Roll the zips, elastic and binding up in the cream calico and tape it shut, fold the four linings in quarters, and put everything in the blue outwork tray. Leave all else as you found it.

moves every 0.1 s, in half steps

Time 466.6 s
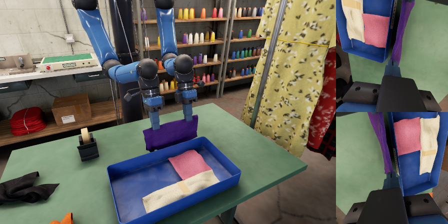C530 R488607403511597477541475412002e431567476 L521607418511597477459525588002e503567509

hold
hold
hold
hold
R496508507 L496508507
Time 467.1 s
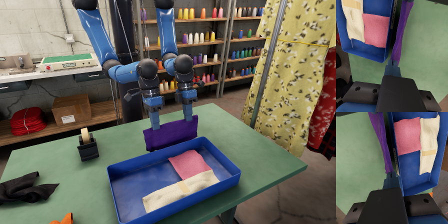C530 R488607403511597477541474412002e431567476 L521607418511597477459525588002e503567509

R493518515498500499500 L491518516498500499500
R491520522 L489520522496500499500
R488520526496500499500 L489520524
R488522526495500496500 L488522526494500498500
R488524528493500496500 L488522528493500496500
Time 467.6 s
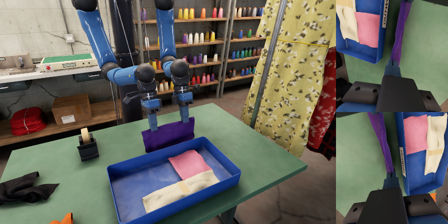C530 R485613409512596474540471413002e426572482 L518613424512596473460529587002e501572516

R484524531493500496500 L486524531493500496500
R484524533490500497500 L486524533491500495500
R484526533489500497500 L484526533489500495500
R486528533489500495500 L484528533489500495500
R486530533489500495500 L486530533487500494500
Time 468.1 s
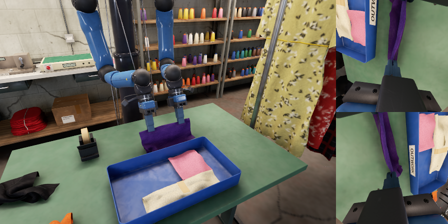C530 R481620418516592465539461416002e418579494 L514620433517592465461539584002e497579531

R484530531487500494500 L486530531487500494500
R484528531487500494500 L486528531487500494500
R487528529487500494500 L485528529487500496500
R488526528489500495500 L486526527489500495500
R488524526489500495500 L488524526489500495500
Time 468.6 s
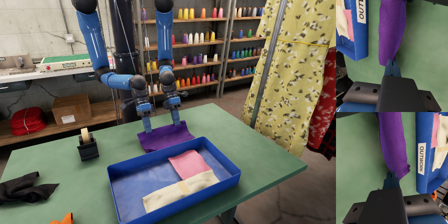C530 R477628426521587454536450422002e407583506 L510628441521586454464550578002e495583546

R488524526489500495500 L488522526489500495500
R488522526489500495500 L488522526491500495500
R489520524489498495500 L489520524490500497500
R490518520489500495500 L490520520489500497500
R492516519491500495500 L492516519489500495500
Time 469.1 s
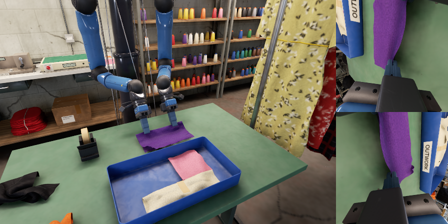C530 R474634432525580446534440427002e399585515 L507634448525581446466559573002e494585558

R493514515491500495500 L493514515489500495500
R495510511493500496500 L495510511493500496500
R495508509494500498500 L497506510496500499500
L499502504498500499500
L499502502
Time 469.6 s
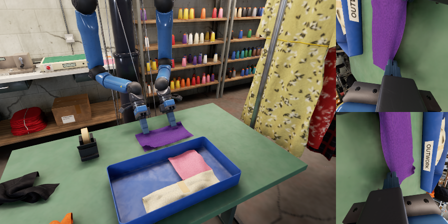C530 R473636434527577442533436430002e394585518 L506636450527577442468564570002e494585564

hold
hold
R500498500502500501510 L501498498500500500510
R501496498 L501494498
R501494498502500501500 L502494499502500501500
R501494498502500501516 L502494499504500501516
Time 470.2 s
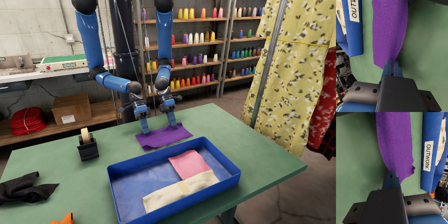C530 R473635434527578443533437430012e395585518 L507635450527578443468563570012e494585563

R501494498502500501500
R500496500502500501506 L498496499501500502506
R500496500502500501500 L498494499
R499494502502500501500 L500494500502500501500
R498494506505500504500 L498496506506500502500
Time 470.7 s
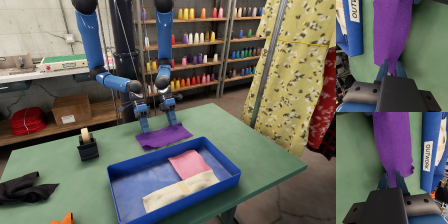C530 R473634434526579445533439428024e396585517 L507634450526579444467561572024e494585562

R497498510509500505500 L495498511509500505500
R493498515511500505500 L492498514511500505500
R490498518511500505503 L492498519511500505503
R490496520511500505500 L492498520511500505500
R492496519511500505500 L492496519513500504500
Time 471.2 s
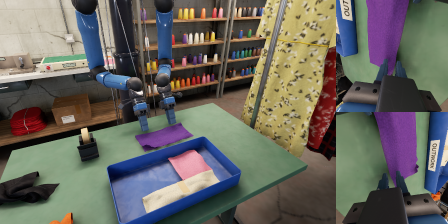C530 R471633438522585452536448423027e396585517 L505634454522585452464552577026e494585562

R493494515515500507500 L492492514515500507500
R495490511517500507500 L495490511515500507500
R495484509517500507500 L497486510517500507500
R495480509517500507503 L495480509516500509503
R495474509517500507500 L495474509516500509500
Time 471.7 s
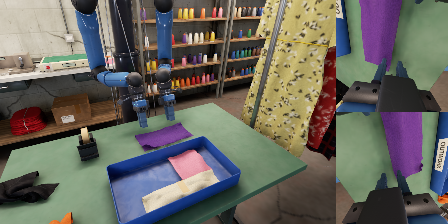C530 R469630442516592466539462416030e400585514 L503630457516592465461538584030e494585557

R497474510514500508500 L497474510517500507500
R498482506509500505500 L496482505
L499494502504500501500
hold
hold
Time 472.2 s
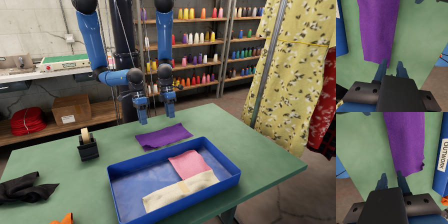C530 R469626443513595472540469414030e402584512 L503626458513595473460530587030e494584553

R486490485503514497500 L499498496501486504505
R469480472504528493500 L498496491502472509510
R464476466505532491500 L499496489503468511500
R466478469505532491500 L497498489503468511515
R469476470503532490500 L497498489503468511500
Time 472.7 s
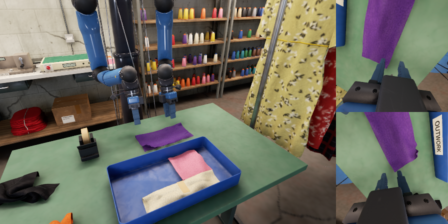C530 R462622436513595473518471406030e402584510 L502626456511597477439525576045e495584548

R473476471502530492500 L497498489503468509504
R475476472502524494500 L495498490503466509500
R478474470502516494500 L493500488504466507504
R480474469499512496500 L493502488504468507500
R480474469499512496500 L491502487504468507504
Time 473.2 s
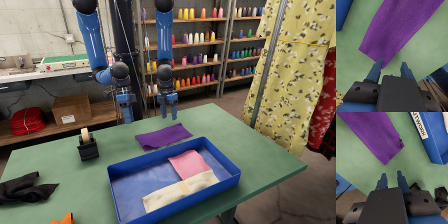C530 R455615428514595472497472404030e403584507 L501626453509598484417517553053e495582541

R480474469499514496500 L489502486504466507500
R482474470499514496500 L488504486503466505504
R484474470499512496500 L487504488503468505500
R485476473499512496500 L487504488504468507503
R487478475500514494500 L488504486504468507500
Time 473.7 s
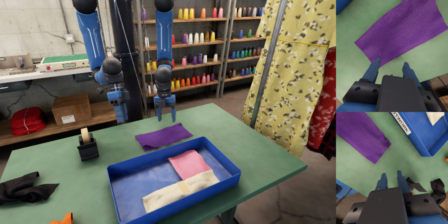C530 R450608420514594469483472405030e405583502 L498627449507599490404509525064e494580534

R487478475500514494500 L488506486502466507504
R488482478501512496500 L485506487502466507500
R489484482501512496500 L484506489504468507504
R488486484499510498500 L486506490504468507500
R489488486499506498500 L488508490503468505503
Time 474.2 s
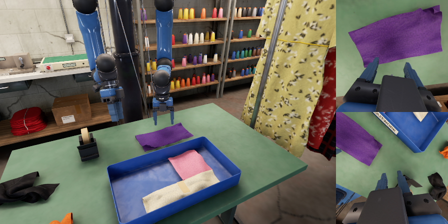C530 R447603414515594468471473408030e406582498 L494629446503600495400503493072e494578528

R491488489499504498500 L486510490503468503500
R491488489499506498500 L486512492503470503500
R493490489501506498500 L486514490503472503500
R495492490501504498500 L486516490503472503505
R494494492501504498500 L489518495503472503500
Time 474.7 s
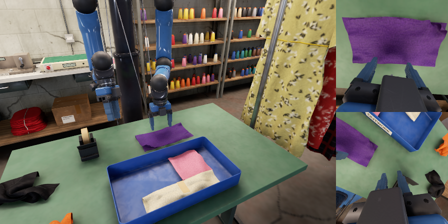C530 R445600411516593467466474410030e406582495 L490633443501600499406501465080e493576523

R495494494501506498500 L493516496503474503500
R496496499 L497514497502484501500
L500512500
L499510502
R500500500 L500510500
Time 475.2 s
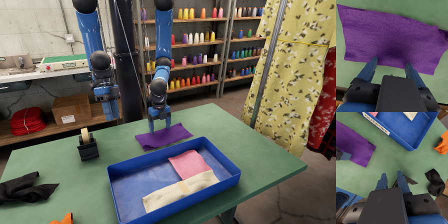C530 R444600410515593467464474410030e406581495 L489637442500600501412501453080e492575522

L500510500
L500508500
hold
hold
L502502501500500500495
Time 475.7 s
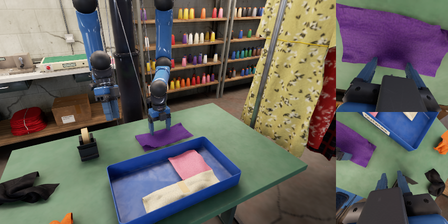C530 R444600410515593467464474410030e406581495 L489638442500600500412500453080e493575522

hold
hold
L499502502500500500495
hold
L499502502502500501495
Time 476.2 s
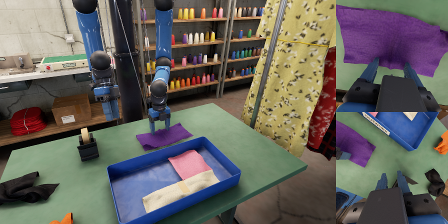C530 R444600410515593467464474410030e406581495 L489638442500600500412500453066e493575522

hold
L500502500500500500495
hold
L500502500500500500495
hold
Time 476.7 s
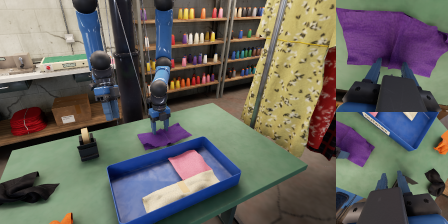C530 R444600410515593467464474410030e406581495 L489638442500600500412500453057e493575522

L500502500500500500496
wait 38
L499502502500500500495
hold
hold
hold
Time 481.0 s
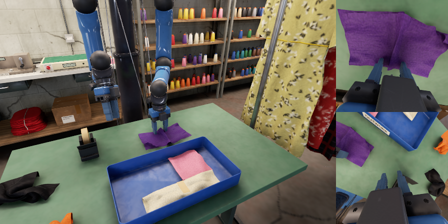C530 R444600410515593467464474410030e406581495 L489638442500600500412500453048e493575522

L500502500502500501495
hold
L500502500500500500495
hold
L501502502500500500495
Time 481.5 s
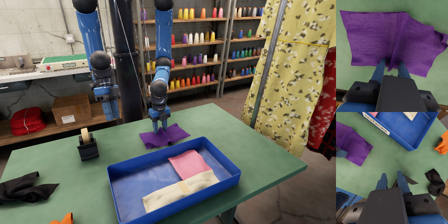C530 R444600410515593467464474410030e406581495 L489638442500600500412500453033e493575522

hold
L500502500500500500495
hold
L500502500500500500497
hold
